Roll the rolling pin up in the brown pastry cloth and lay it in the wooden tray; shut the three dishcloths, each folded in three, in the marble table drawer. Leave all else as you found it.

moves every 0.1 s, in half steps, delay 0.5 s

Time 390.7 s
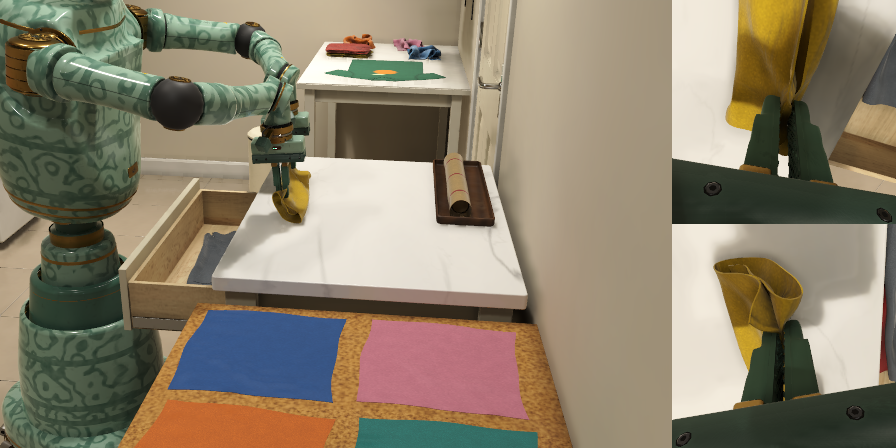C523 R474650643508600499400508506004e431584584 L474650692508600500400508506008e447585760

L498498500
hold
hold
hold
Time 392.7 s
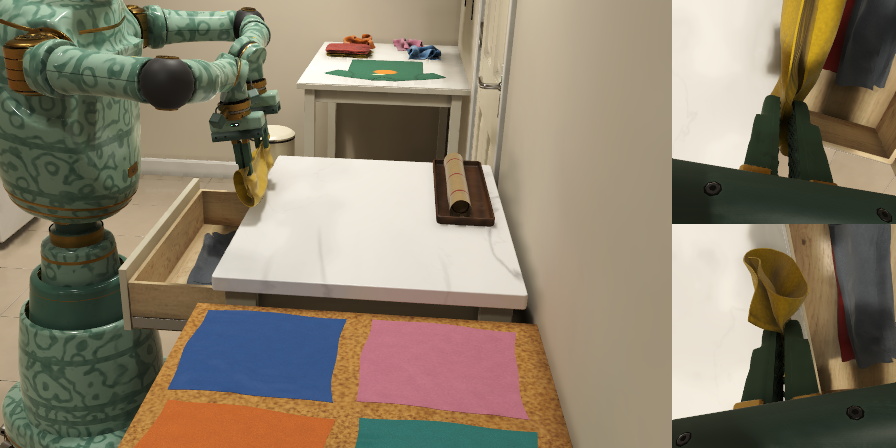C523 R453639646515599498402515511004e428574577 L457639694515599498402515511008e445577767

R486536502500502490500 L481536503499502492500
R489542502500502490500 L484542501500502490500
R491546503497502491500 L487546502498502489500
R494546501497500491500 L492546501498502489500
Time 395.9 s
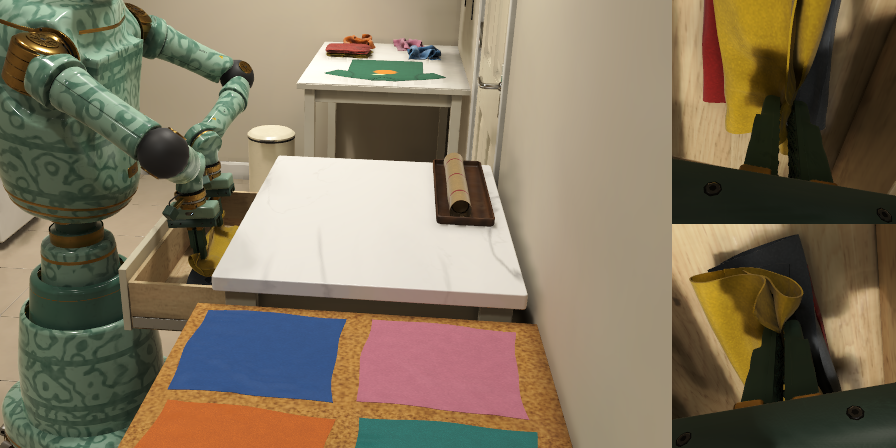C523 R427691649511599498402511515004e424608584 L427691697510599499402510515008e437610764

R488500500502498514504 L490502500502500514500
R486500500501500516500 L490500500502500514503
R486502502503500517500 L486500502503500517505
R484502501503500517500 L484500501503500517500
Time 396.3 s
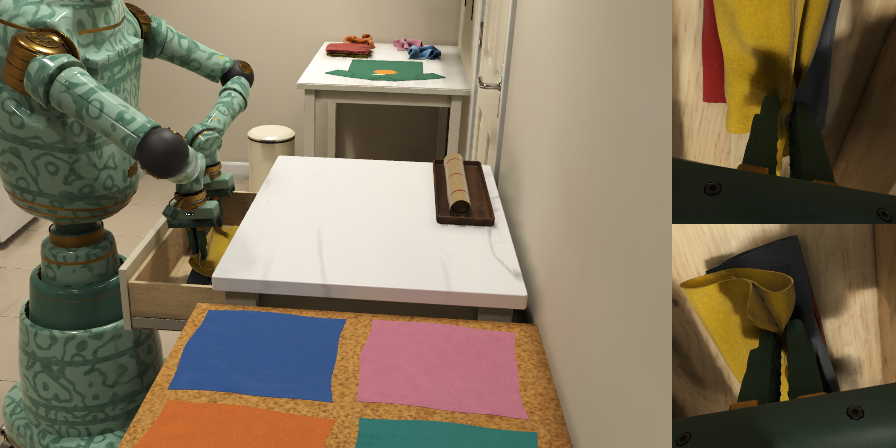C523 R426691649509600499402509515007e424608583 L427691697510600498402510515010e437610764

R482498501503500517500 L484500501501500516500
R480498500501500516500 L484498501501500516500
R479498502501500516503 L483498503503498517500
R479498502503500517500 L484498501503500517500
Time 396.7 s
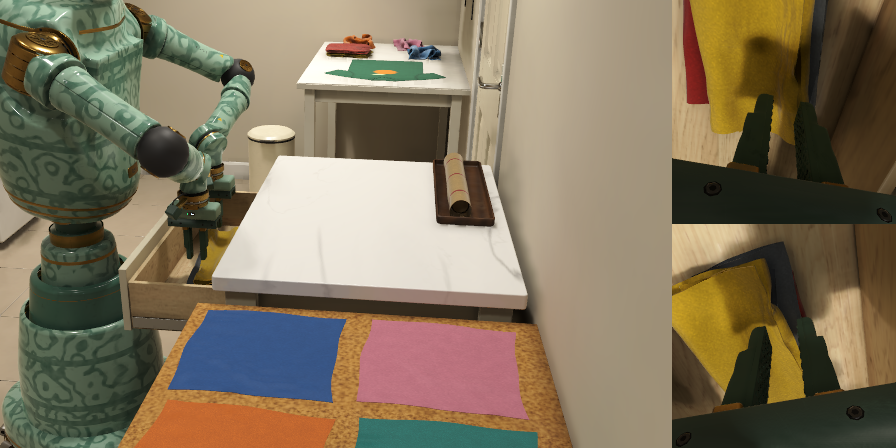C523 R424691649499600500401499515021e424607583 L425691697499600500401499515021e437609764

R484494501502500514500 L486496502502500514503
R490486500501500506500 L492486501501500506500
R496478501501500496500 L496476501500500498500
R498470500499500494500 L498468500499500494500
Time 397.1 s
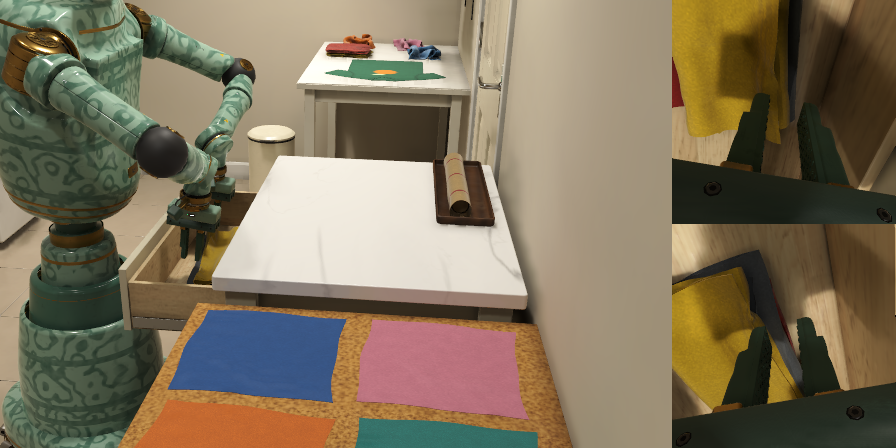C523 R420691649486599502402486514021e423607582 L422691697487599502402487515023e438609763

R498464500499500494503 L500464498499500492500
R502464500497500491500 L502466498499500492500
R504468499497500491500 L506468501497500491500
R506468499499500492500 L508468499498500489500
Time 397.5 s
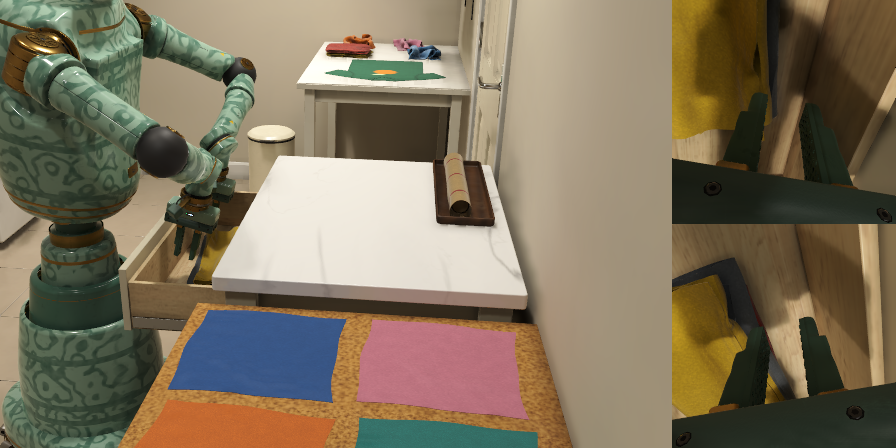C523 R417690649477597503404477514024e423606582 L419690698477597503404477514026e439608762

R510470500500500490500 L511470498500500490503
R513470498498500489500 L513470498499500492500
R514470498497500491503 L516470499499500492500
R516472499499500492500 L519472497498500489500
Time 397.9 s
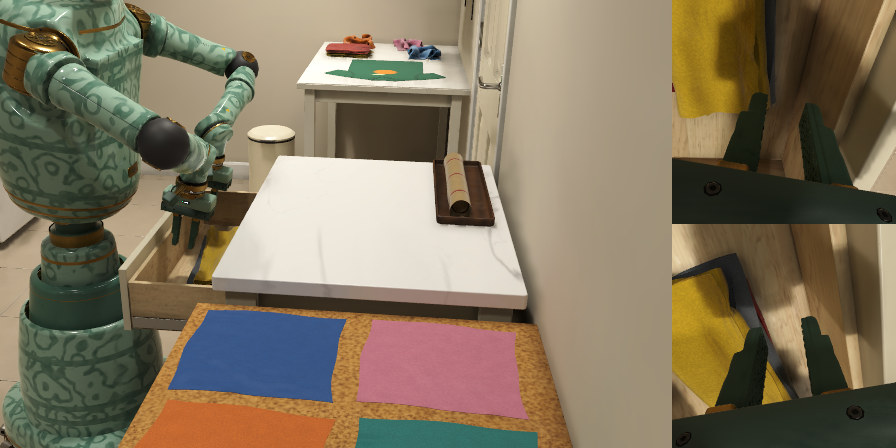C523 R417683649483598503403482515027e425602581 L419683697483598503403483514026e440604764

R519474497500500490500 L521472498498500489500
R519474497497500491500 L521474498499500492500
R518476499497500493500 L521476498499500494500
R516482501499500494500 L516482499499500494500
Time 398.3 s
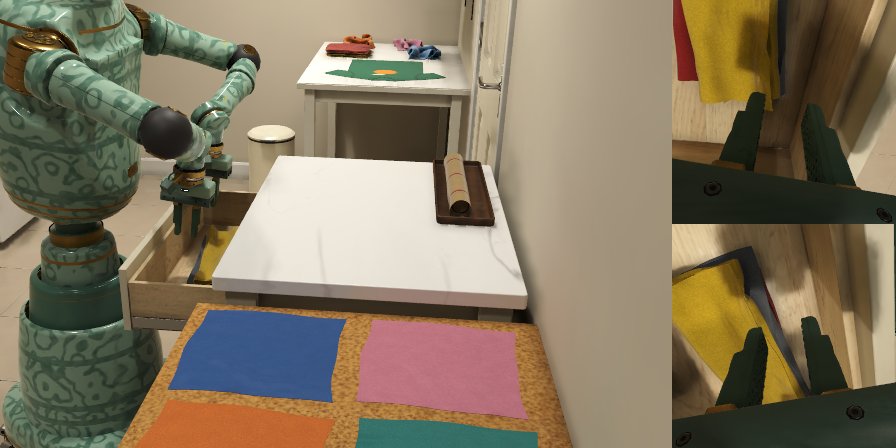C523 R419676649490599502402490515027e427597580 L422676697490599501402490515029e441599765

R511488498 L512488500
R504494499500500498500 L504494499500500498500
hold
L500498500
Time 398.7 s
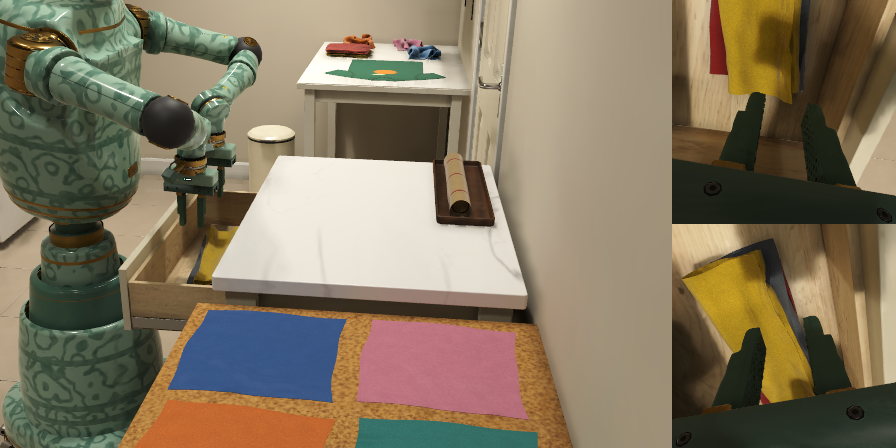C523 R423670648497600501401497515030e428592580 L426670697497600500401497515029e443595765

hold
R500498498 L500498500500500500503
R503494496503506496500 L502492502
R505490495505514495500 L501484504
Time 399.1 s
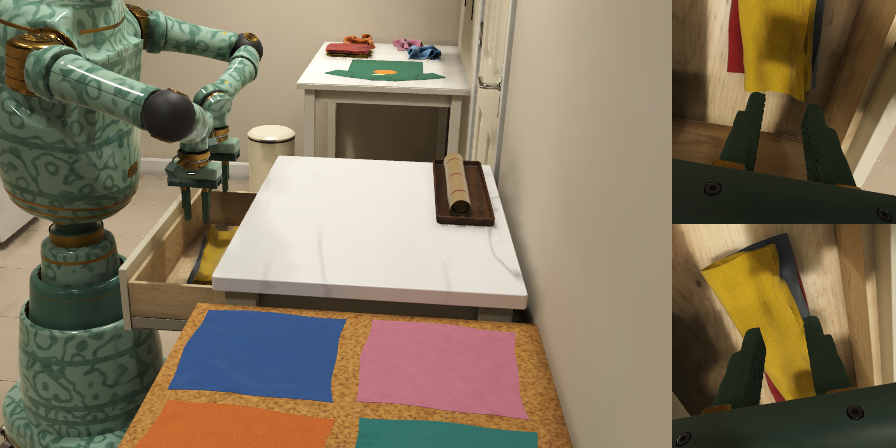C523 R426667648500600500401500515030e428589580 L429667697500600500401500515029e443593765

R508484491507520493500 L503476509
R510482488510526490503 L504470511
R512482488510528490500 L505470509
R512482490510528490500 L502472511500500500503
R510486490510528490500 L504472511
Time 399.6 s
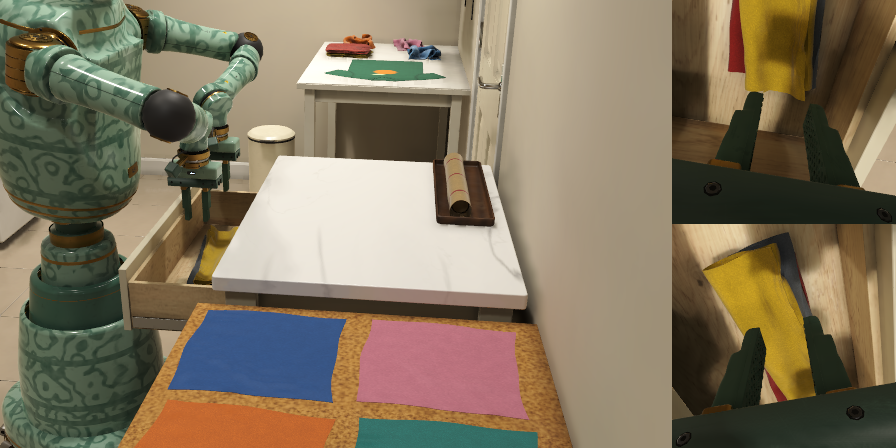C523 R426667648501600501401501517030e428589579 L430667697500600500401500515032e443592766

R508490489510528490500 L502474511
R506494489512528490500 L502476513
R506496491514526492503 L502476513500498500503
R506496491516526493500 L502478513
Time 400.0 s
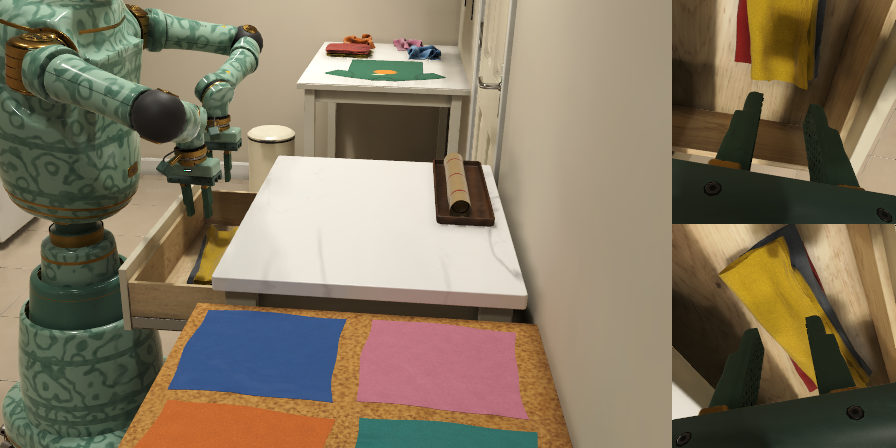C523 R428663646508599507406505534033e425588573 L430661699500600500401500515032e443588768

R506498491517526493500 L502478514
R505498493517524493500 L502478514
R503500492517524493500 L502480514500498500503
R503498492517526493500 L502482514
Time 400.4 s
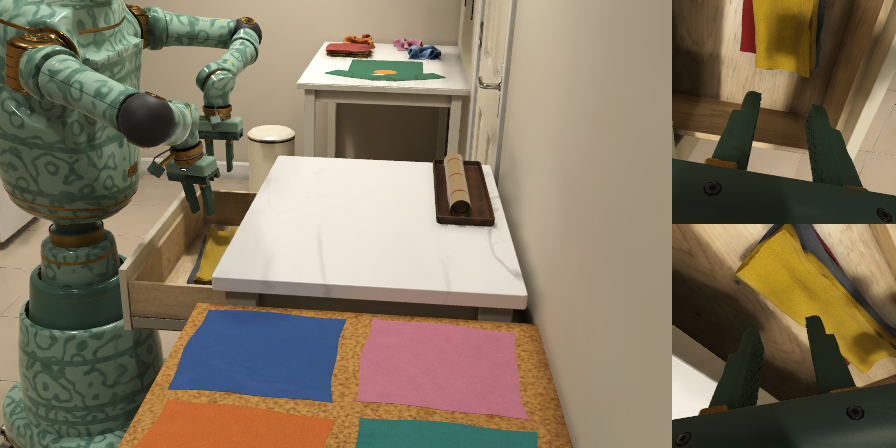C523 R431661643518598512417509555033e420589567 L431655701500600500401501515035e442583772

R505498493517526493500 L502482514
R505498493517524493500 L500482514
R503498492517524493500 L502484514502500500503
R503498492517526493500 L502486514
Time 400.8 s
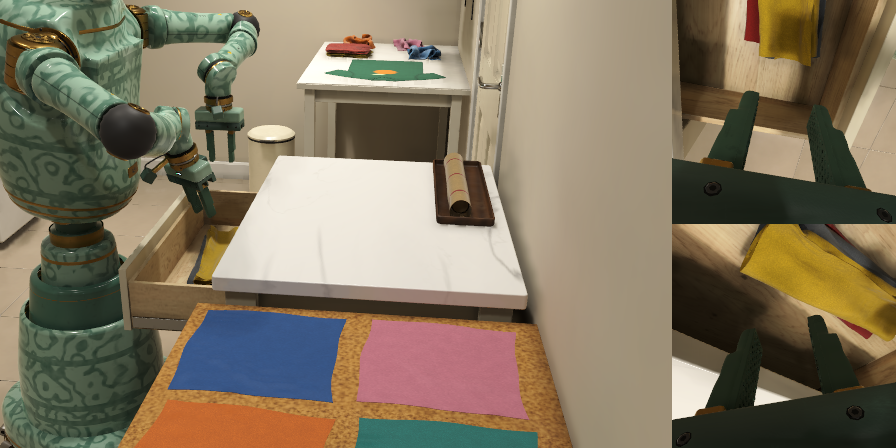C523 R432661641526594520429505571036e414592560 L432650704501600500401501514038e440579775

R503498494517526493500 L502488514500498500500
R501498496517524493500 L502488513
R503498494519524495503 L500490510
R503500494521524498500e472510487 L500490510
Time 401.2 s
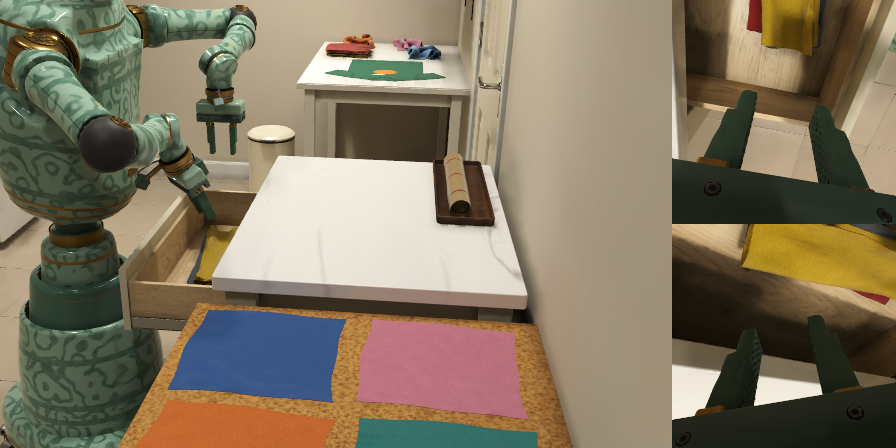C523 R433660640536590526445498583036e406596555 L432646708501600499401501513041e438577779

R501500494521524498500 L502492513500500500503
R501498496519524495500 L502492513
R501498496519524495500 L500492510
R501500494521524498500 L501492508500498500500
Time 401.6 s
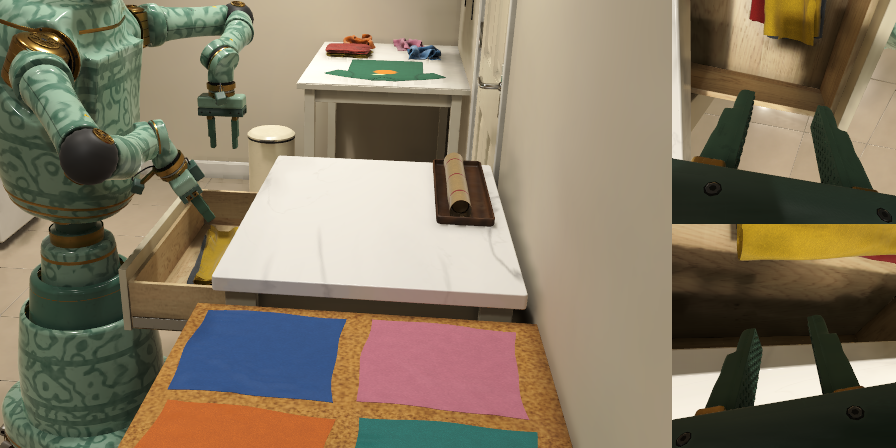C523 R434660638546584530461489592036e399600552 L433643711500600500401500512044e435575782

R503500494521524498500 L501494508
R503500496521522498500 L500494510
R501500496521522498500 L500494510500500500503
R501500494519522497500 L501496506
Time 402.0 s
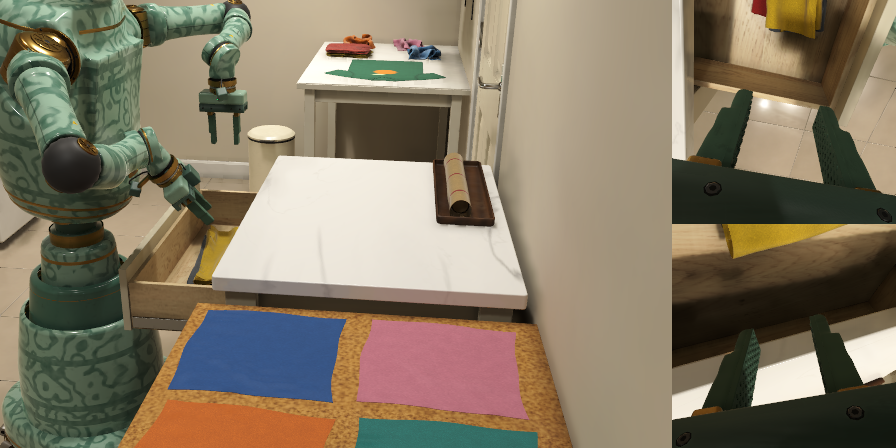C523 R434660637554578533479475594039e393603549 L433642713500600500401500512047e433574785

R501498496517520497500 L501498506502498500500
R500500498513516498500e492506501
R500500500509510497500 L499500504
R500498500504504499500 L500500502
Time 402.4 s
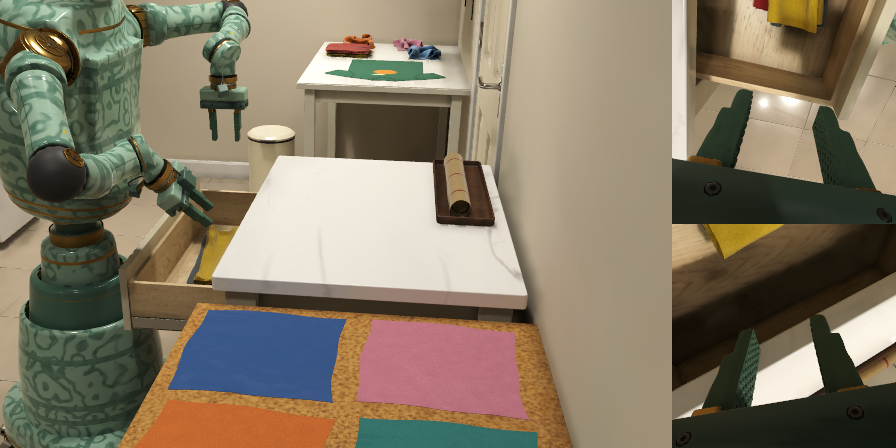C523 R435660636561571534495460592039e386607548 L434640715500600500401500511047e431573787

R498500500502502500500
hold
hold
R500498500 B499500500
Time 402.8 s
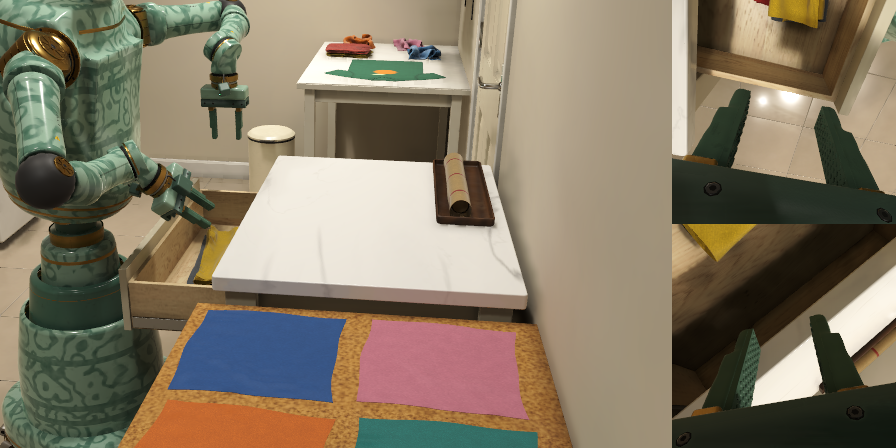C523 R435660635567566533508449586039e383609548 L434640716500600500401500510050e430572788

B491502500
B476504501
B462507501
B453509502
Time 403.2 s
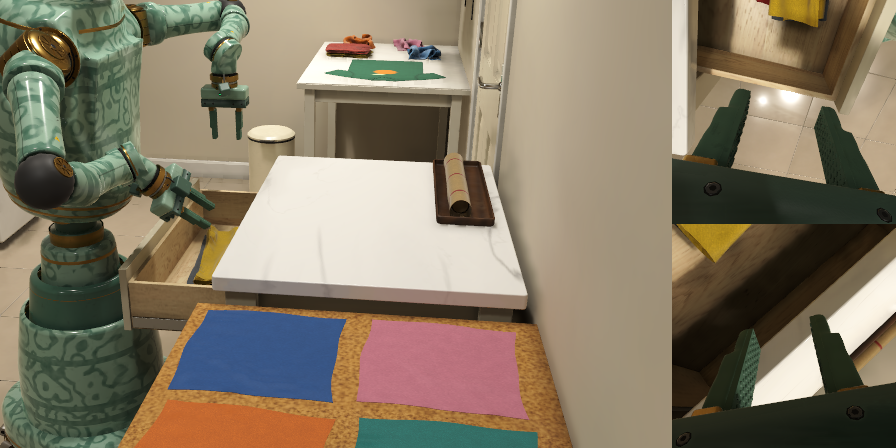C523 R435660635568565533510447584039e382609548 L434640717500600500401500510050e430572788

B452509502
B457507501
B469505501
B484503500
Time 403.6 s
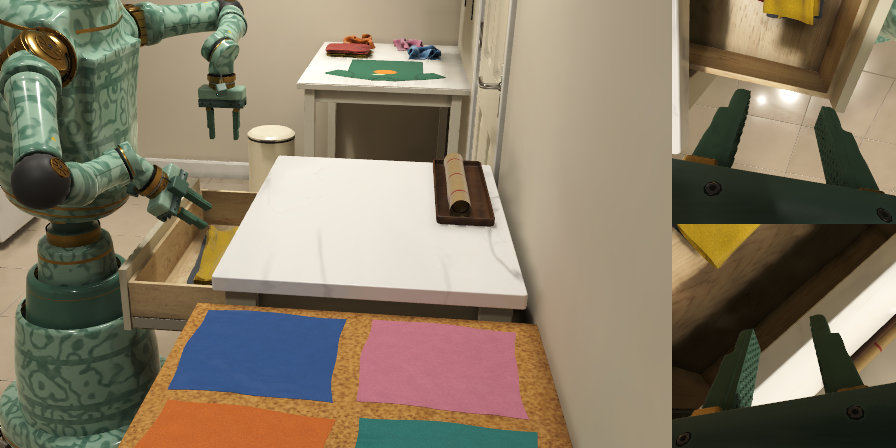C523 R432661636568565533510447584039e378609549 L430640718500600500401500510050e425572790

hold
hold
hold
hold
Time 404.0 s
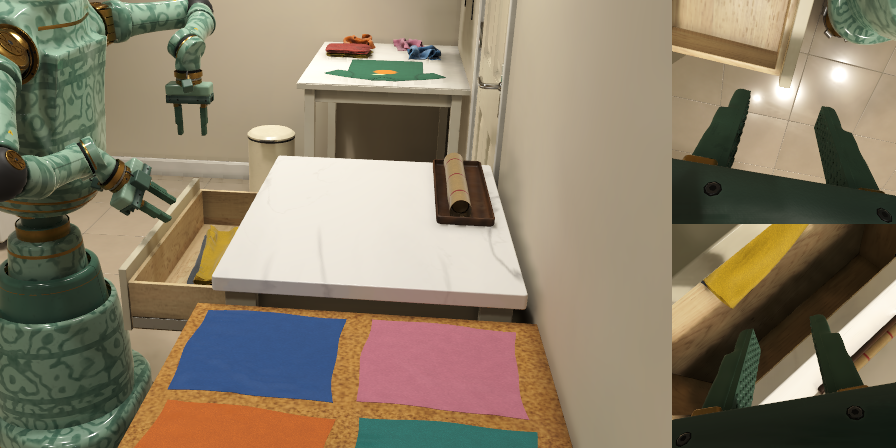C523 R411660643568565533509447585039e358609555 L409640725500600500400500510050e405572796

hold
hold
R489502502
R477506504502500500503
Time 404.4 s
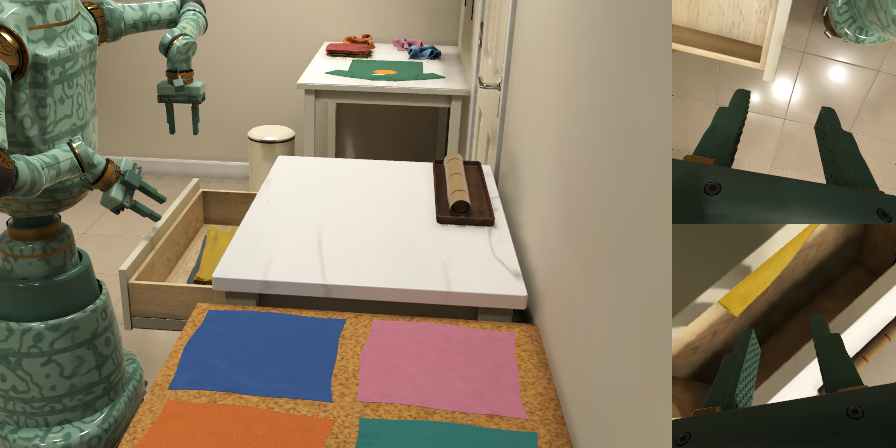C523 R407660644568565533509447584039e354609557 L406640726500600500400500510050e401572797

R466512508
R462516510
R463520512502500498500
R469522513502500498506
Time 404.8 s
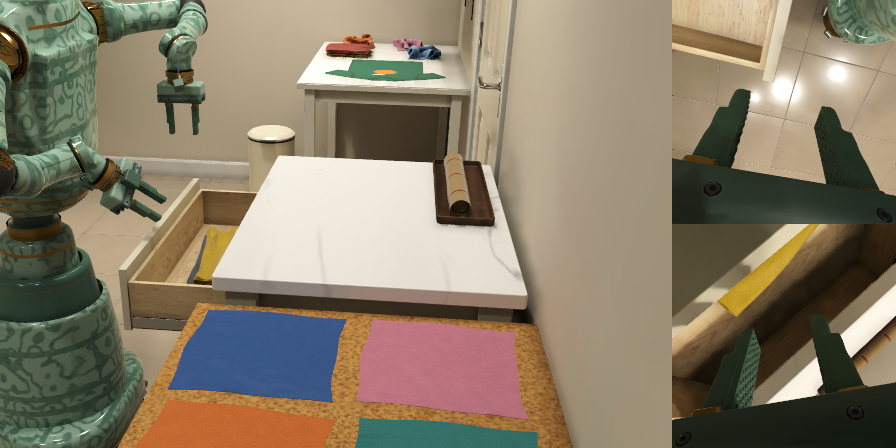C523 R407660644568565533509447584039e354609557 L405640726500600500400500510050e401572797

R475526516502502498500
R481528517501502496504e497530520
R482532519499502496500e498532522
R484534522499504496504e495536526
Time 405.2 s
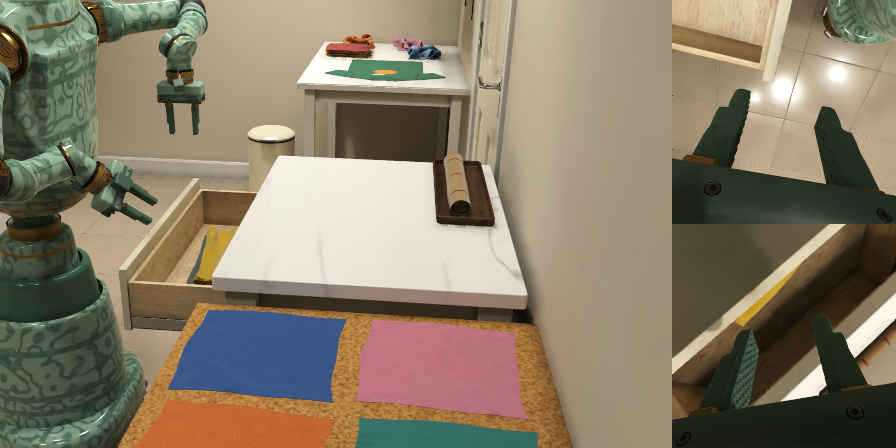C523 R400663645568565534509446584042e351612557 L405640726500600500400500510050e401572797

R486536522499504496500e495538530
R492536523499504494500e495536530
R498534524499504494500e496536532
R500530524497504493500e498536534
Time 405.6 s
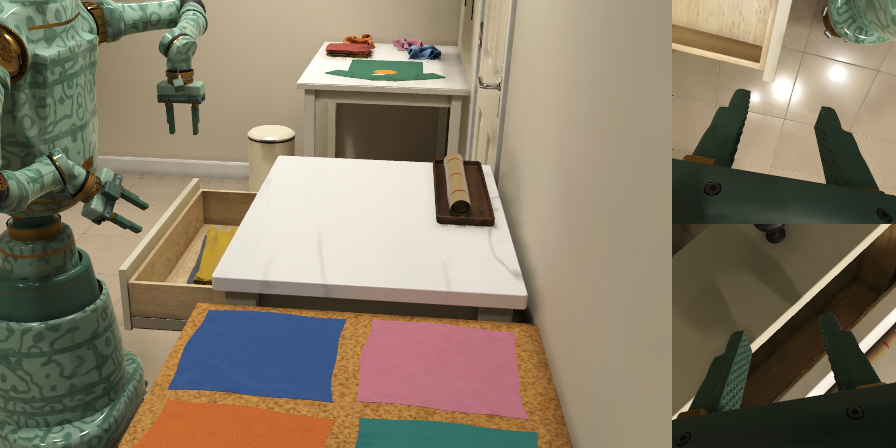C523 R395669649570563534509445583052e348618560 L405640726500600500400500510050e401572797

R499528526495504493500e499536538
R501528527495504495503
R499526526495504495500
R500524524495504495500
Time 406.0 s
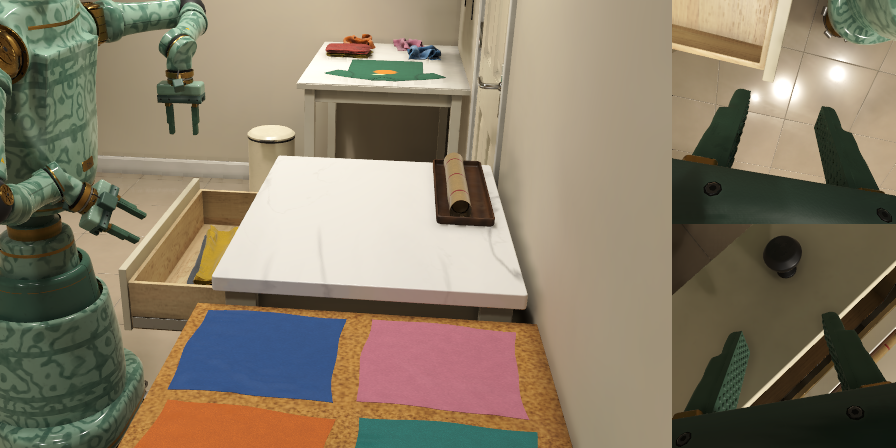C523 R392677654573560532509446583056e348626566 L405640726500600500400500510050e401572797

R500518520497502495500
R502512514498502498500
hold
hold
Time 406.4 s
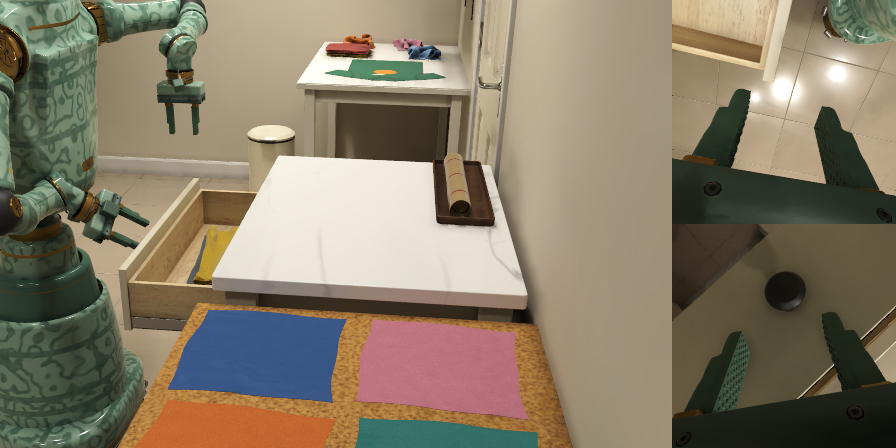C523 R392684660577558528509448585060e347634575 L405640726500600500400500510050e401572797

hold
R506504501500500498496
R511508504500500498492
R513510504
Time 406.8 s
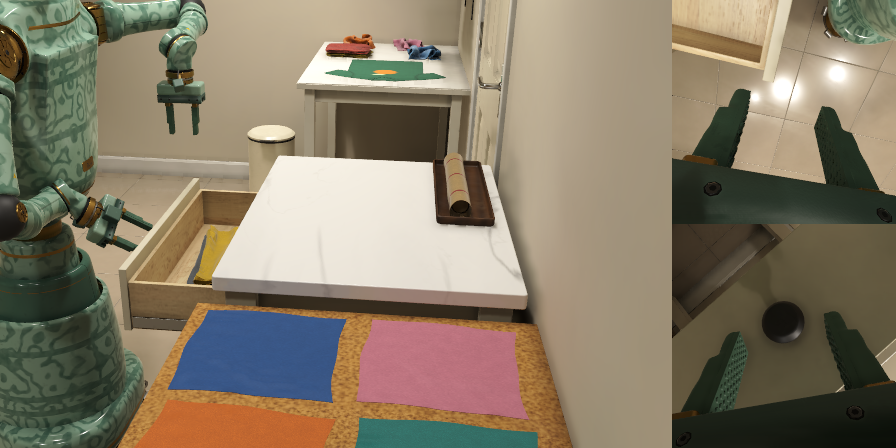C523 R393688664579556524509450586059e346639581 L405640726500600500400500510050e401572797

R513510504498500500495
R513510504
R513508504
R508504503
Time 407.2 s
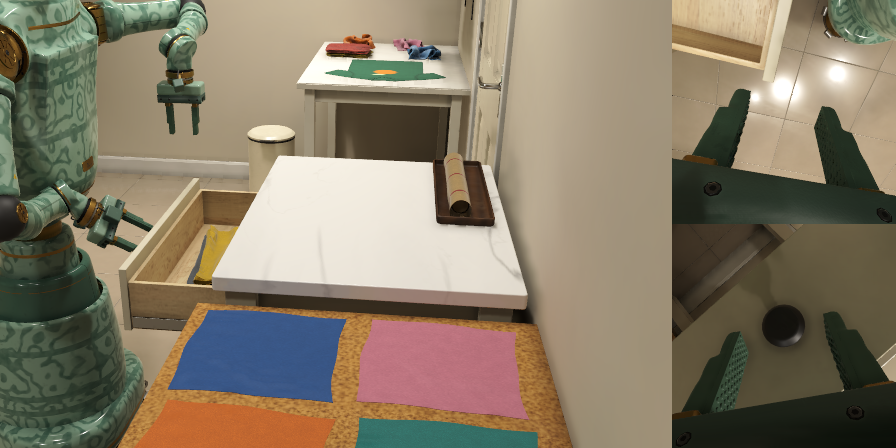C523 R393688664580556524509450586055e346639582 L405640726500600500400500510050e401572797

hold
hold
R498500498500500500460
R500500498500500500460e508496499
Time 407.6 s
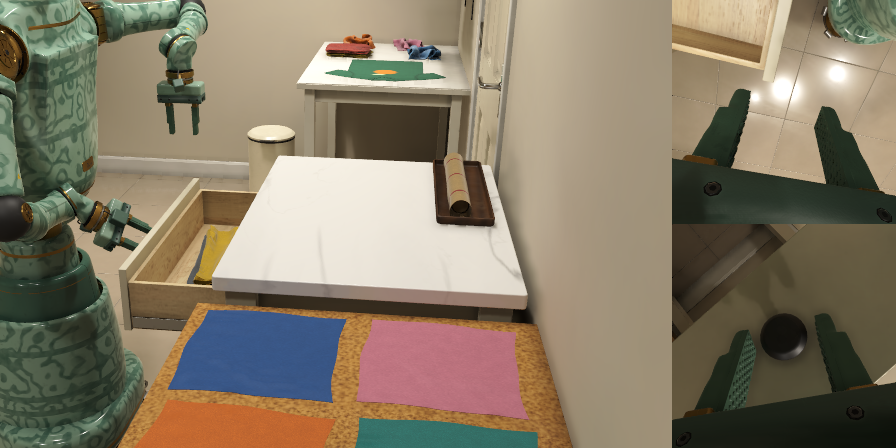C523 R396691665580555524509450586046e348640583 L405640726500600500400500510050e401572797

R500498500500500500466
hold
hold
hold
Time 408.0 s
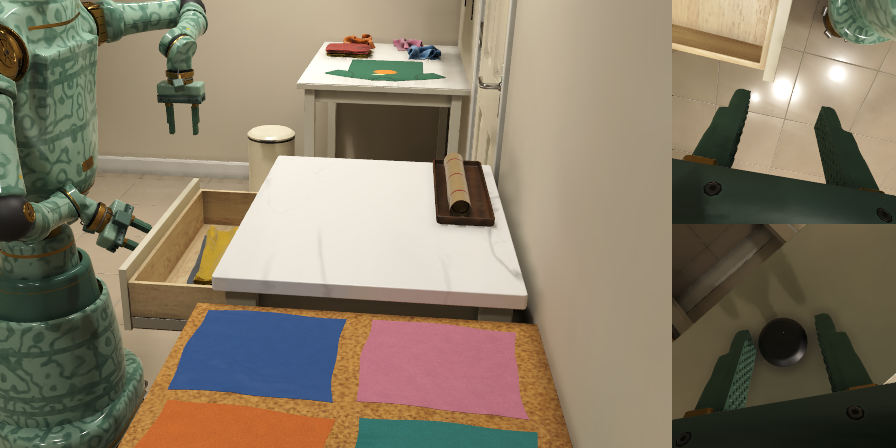C523 R397691666580555524509450586046e349640584 L405640726500600500400500510050e401572797

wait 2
R508498499
R516498499
R531498497
R541498497
R545498496
R545498496
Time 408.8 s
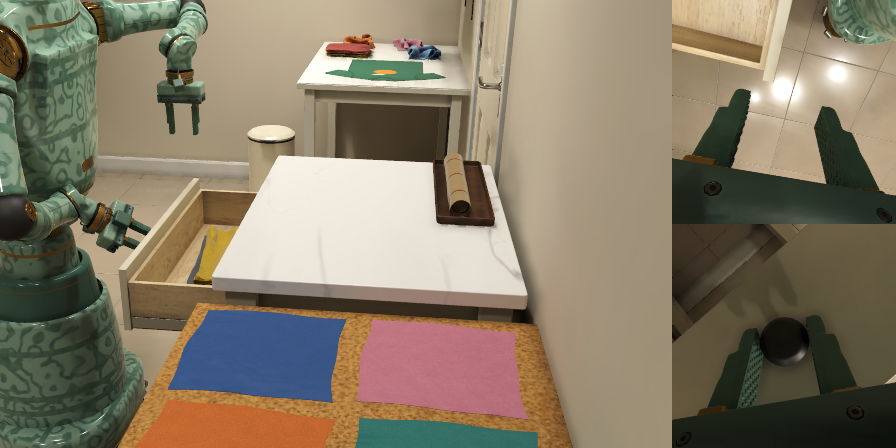C523 R397692666580555524509450586034e349640584 L405640726500600500400500510050e401572797

R545498496e528490501
R545498496e530490501
R545498496
R543498497
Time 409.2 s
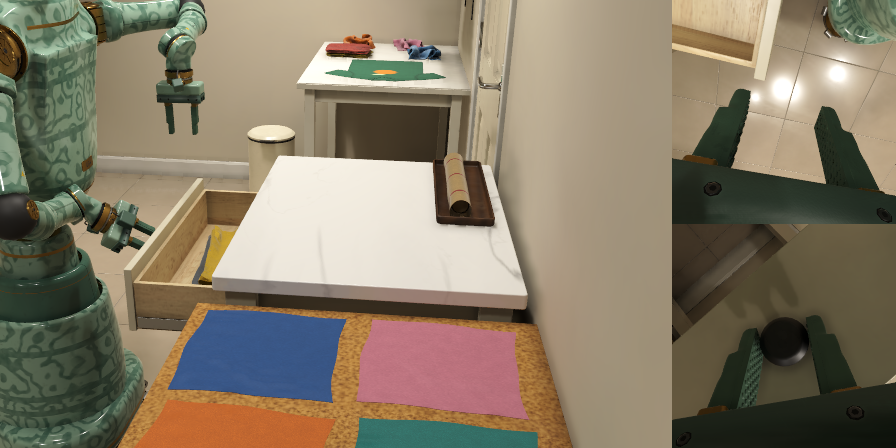C523 R401692665579556524509450586034e351639584 L405640726500600500400500510050e401572797

R543498497
R543500497
R545500496
R545500498e526490505
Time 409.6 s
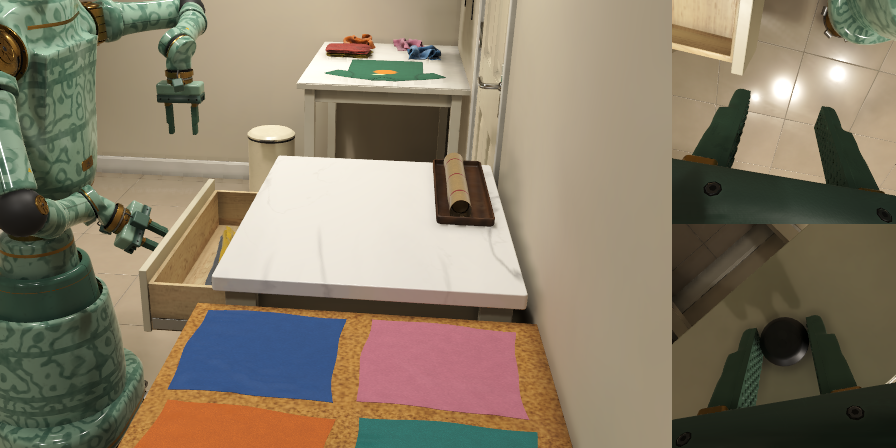C523 R409692664579556524509450586034e356637584 L405640726500600500400500510050e401572797

R543500497
R543500497
R543500497
R545500498
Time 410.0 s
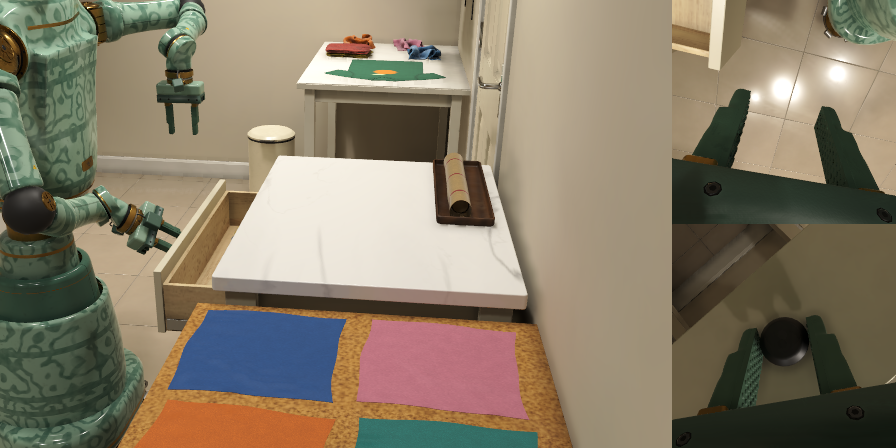C523 R416692664579556524509450586034e360636584 L405640726500600500400500510050e401572797

R543500497
R543500497e525490506
R543500497
R543500497
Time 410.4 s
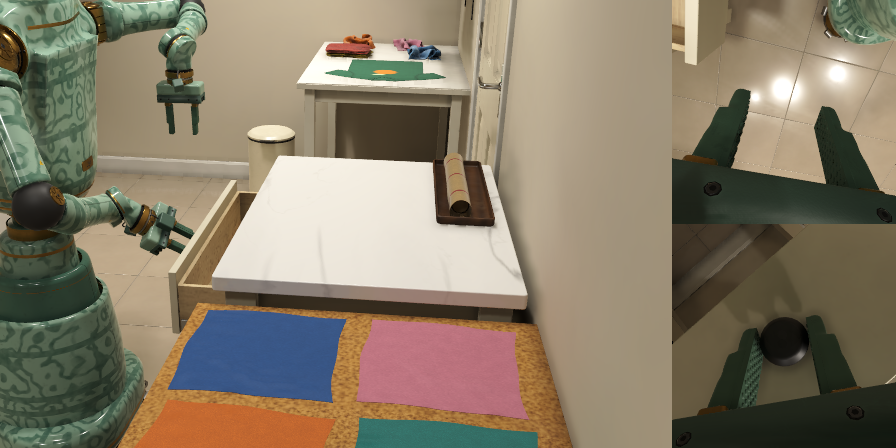C523 R424692663579556524509450586034e364634584 L405640726500600500400500510050e401572797

R543500497
R543500497
R543500497
R543500497e523488510
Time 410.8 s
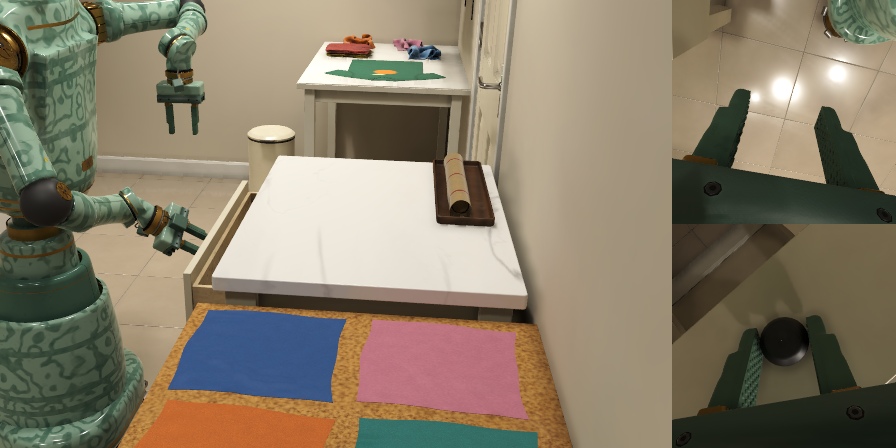C523 R431692662579556524509450586034e368633585 L405640726500600500400500510050e401572797

R543500497
R543500497
R541500497
R541500497
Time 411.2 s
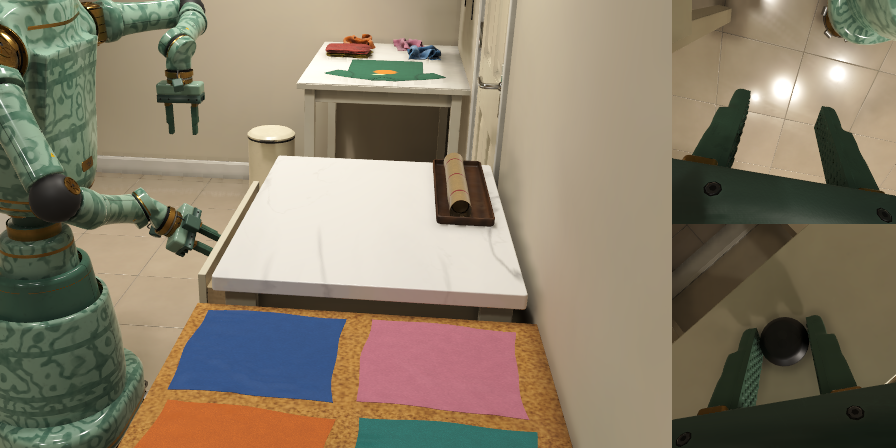C523 R439692661579556524509450586034e372631587 L405640726500600500400500510050e401572797

R539500499
R537500498
R529500499
R522500500e515492509
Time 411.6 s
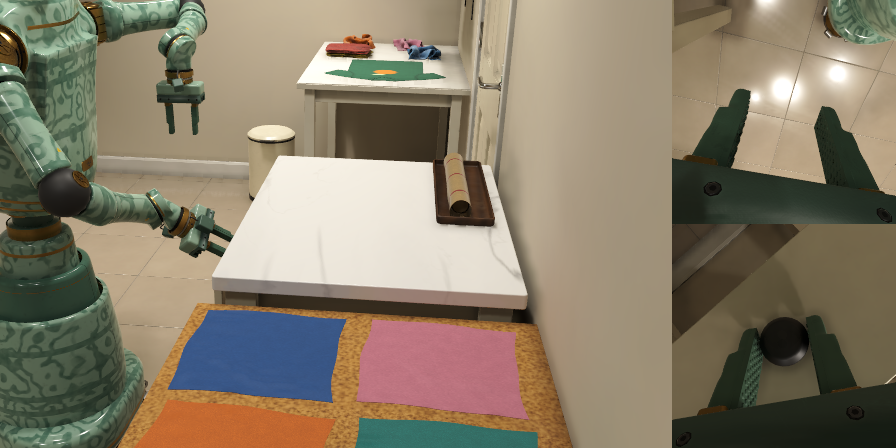C523 R447692660579556524509450586034e376629588 L405640726500600500400500510050e401572797

hold
R512500502
hold
hold
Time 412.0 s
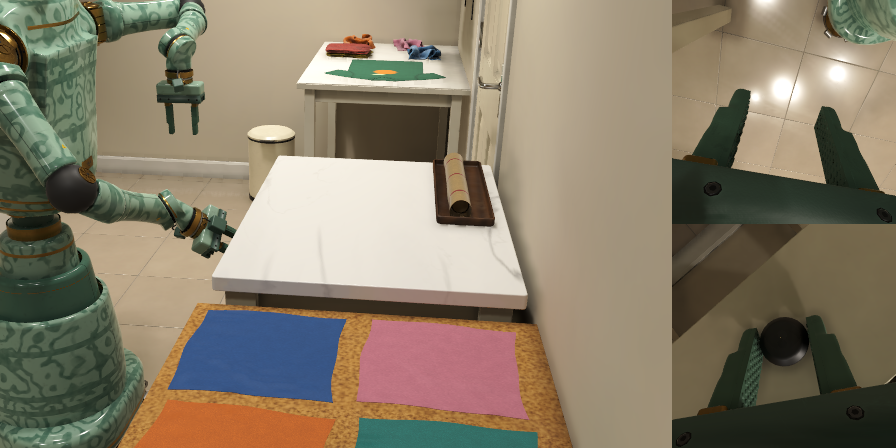C523 R453692659580556524509450586034e378628590 L405640726500600500400500510050e401572797

R510500502
R512500500
R516500501
R518500501
R516500501
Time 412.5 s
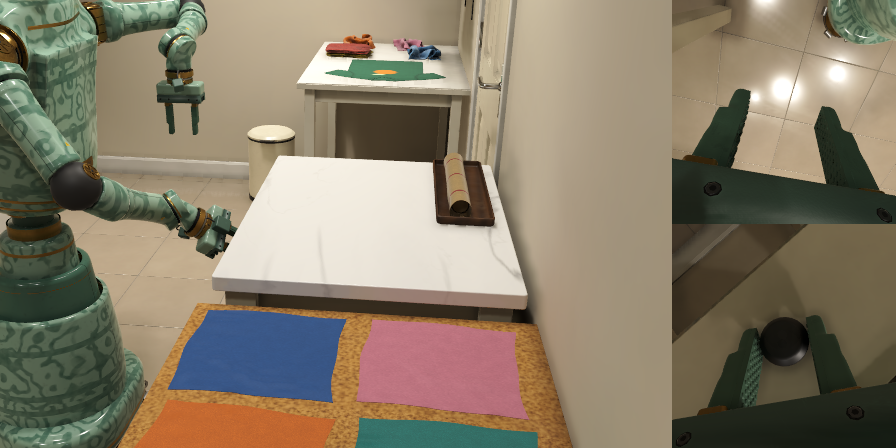C523 R455692659580556524509450586034e380627591 L405640726500600500400500510050e401572797

R514500500
R514500500
R512500500
R510500500
R508500501
